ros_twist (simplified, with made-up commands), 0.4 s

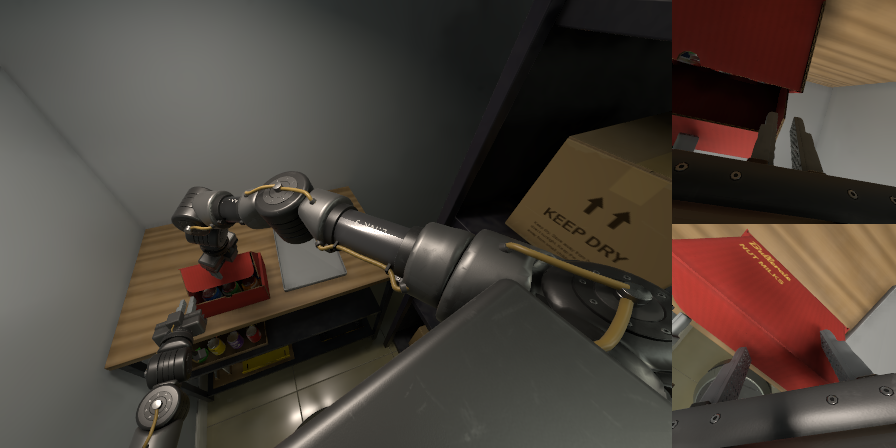R 660 36 197, 28 4 -96, 66 -73 16, 80. L 622 178 138, 94 -16 -31, 16 99 -2, 16. Base. Head -31 46. Camera 118 -42 813, 60 -36 -72, -51 -86 0

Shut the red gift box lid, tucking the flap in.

right_twist: {linear: {x: -0.026, y: 0.003, z: -0.064}, angular: {x: 0.08, y: -0.54, z: 0.00}}
right_gripper: {position: 0.080}
left_twist: {linear: {x: -0.003, y: 0.103, z: 0.009}, angular: {x: 0.00, y: 0.00, z: -0.02}}
left_gripper: {position: 0.044}
cmd_vel: {linear: {x: 0.000, y: 0.000}, angular: {z: 0.000}}
head: {pan: 0.00, tilt: 0.00}
